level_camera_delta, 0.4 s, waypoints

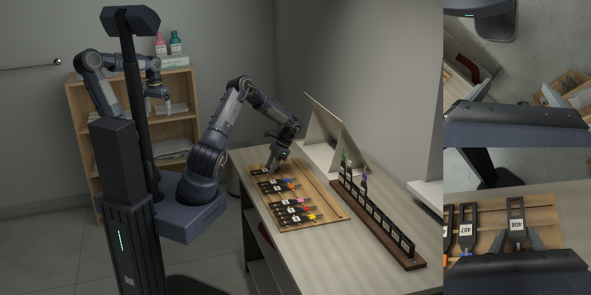R 141 927 1716, -48 87 -10, -20 0 98, 46. L -346 683 1899, 0 100 0, -84 0 54, 110. Base. Camera 955, -3 43 90, 100 8 0

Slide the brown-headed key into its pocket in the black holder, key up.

R500497500500500500454 L500500500 B500500500
